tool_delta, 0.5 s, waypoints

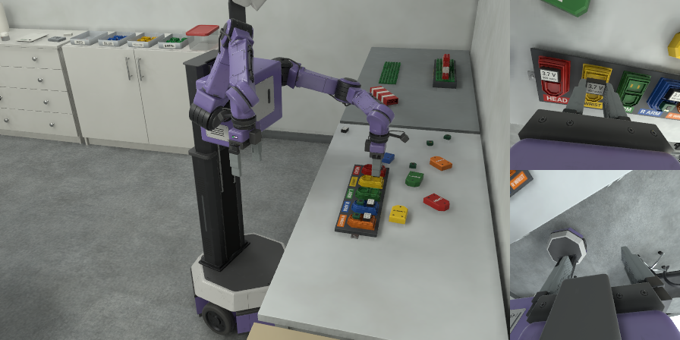R -59 709 1327, 0 100 0, -55 0 -84, 94. L 397 926 1642, 0 100 1, -31 1 -95, 33. Base. Camera 1778, -2 48 88, 100 5 0

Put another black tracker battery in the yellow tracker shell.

R500499499 L501501509500500499467 B500500500
